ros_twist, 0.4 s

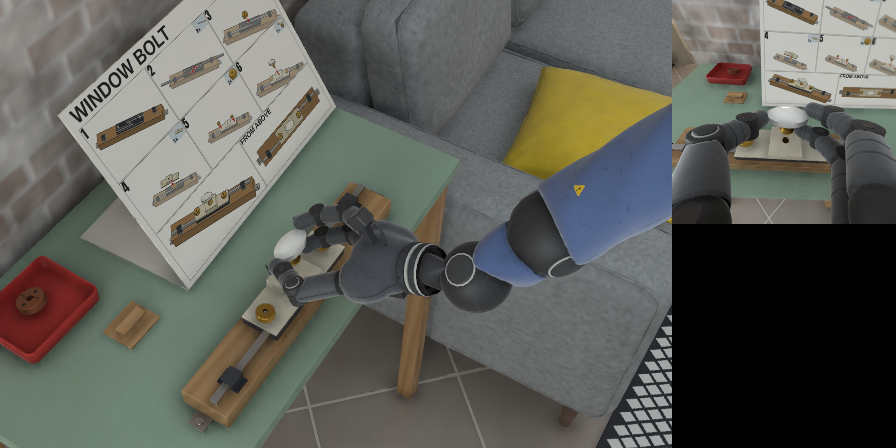R 645 -717 120, 84 -31 -44, -35 -94 0, 40, tips 0 -31 176, 15 37 178, -15 25 177. Base. Camera 466 -67 992, 12 -62 -77, -98 -19 0

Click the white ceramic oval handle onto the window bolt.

twist: {linear: {x: -0.003, y: -0.001, z: -0.013}, angular: {x: -0.01, y: -0.02, z: 0.04}}
gripper: {position: 0.025}
thumb: {thumb_x: 0.000, thumb_y: 0.000, thumb_z: 0.000}
index: {index_x: 0.000, index_y: 0.000, index_z: 0.000}
middle: {middle_x: 0.000, middle_y: 0.000, middle_z: 0.000}
cmd_vel: {linear: {x: 0.000, y: 0.000}, angular: {z: 0.000}}
